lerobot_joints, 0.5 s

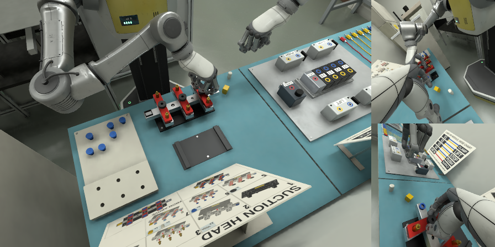R joints 75 23 -66 126 49 -84 63, 470 152 94, 0 1 -100, 64 77 0, 22, tips 15 31 134, 26 65 135, 9 73 136, -12 46 60. L joints -2 90 25 133 126 -75 -34, 393 354 152, 0 0 -100, -18 98 0, 28, tips 15 -20 122, 16 -82 123, 7 -47 80, -11 -43 71. Torso joints 629. Base. Camera 911 -21 642, -50 13 -86, 25 97 0
{"right_j1.pos": 74.7, "right_j2.pos": 22.8, "right_j3.pos": -65.6, "right_j4.pos": 126.2, "right_j5.pos": 49.2, "right_j6.pos": -84.4, "right_j7.pos": 62.8, "right_grip.pos": 21, "right_thumb_x.pos": 15.3, "right_thumb_y.pos": 30.8, "right_thumb_z.pos": 133.9, "right_index_x.pos": 26.4, "right_index_y.pos": 64.9, "right_index_z.pos": 135.2, "right_middle_x.pos": 9.1, "right_middle_y.pos": 73.1, "right_middle_z.pos": 135.9, "right_ring_x.pos": -11.6, "right_ring_y.pos": 46.3, "right_ring_z.pos": 60.0, "left_j1.pos": -2.3, "left_j2.pos": 90.1, "left_j3.pos": 24.8, "left_j4.pos": 133.3, "left_j5.pos": 126.4, "left_j6.pos": -75.3, "left_j7.pos": -34.2, "left_grip.pos": 27, "left_thumb_x.pos": 14.7, "left_thumb_y.pos": -19.8, "left_thumb_z.pos": 121.8, "left_index_x.pos": 16.5, "left_index_y.pos": -81.6, "left_index_z.pos": 123.4, "left_middle_x.pos": 7.0, "left_middle_y.pos": -46.6, "left_middle_z.pos": 80.2, "left_ring_x.pos": -10.6, "left_ring_y.pos": -43.4, "left_ring_z.pos": 70.9, "t1.pos": 628.8, "forward.pos": 0.0, "left.pos": 0.0, "turn_left.pos": 0.0}

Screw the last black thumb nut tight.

{"right_j1.pos": 78.4, "right_j2.pos": 23.2, "right_j3.pos": -61.7, "right_j4.pos": 126.1, "right_j5.pos": 54.5, "right_j6.pos": -86.6, "right_j7.pos": 62.7, "right_grip.pos": 47, "right_thumb_x.pos": 13.5, "right_thumb_y.pos": 19.6, "right_thumb_z.pos": 134.4, "right_index_x.pos": 25.6, "right_index_y.pos": 84.1, "right_index_z.pos": 134.8, "right_middle_x.pos": 7.5, "right_middle_y.pos": 83.7, "right_middle_z.pos": 135.4, "right_ring_x.pos": -11.4, "right_ring_y.pos": 44.7, "right_ring_z.pos": 69.0, "left_j1.pos": -2.5, "left_j2.pos": 89.9, "left_j3.pos": 25.1, "left_j4.pos": 133.4, "left_j5.pos": 126.3, "left_j6.pos": -75.5, "left_j7.pos": -34.2, "left_grip.pos": 27, "left_thumb_x.pos": 14.5, "left_thumb_y.pos": -19.2, "left_thumb_z.pos": 121.8, "left_index_x.pos": 16.2, "left_index_y.pos": -81.4, "left_index_z.pos": 123.3, "left_middle_x.pos": 7.0, "left_middle_y.pos": -47.0, "left_middle_z.pos": 79.7, "left_ring_x.pos": -10.6, "left_ring_y.pos": -43.4, "left_ring_z.pos": 71.0, "t1.pos": 628.9, "forward.pos": -0.1, "left.pos": -0.2, "turn_left.pos": 0.0}
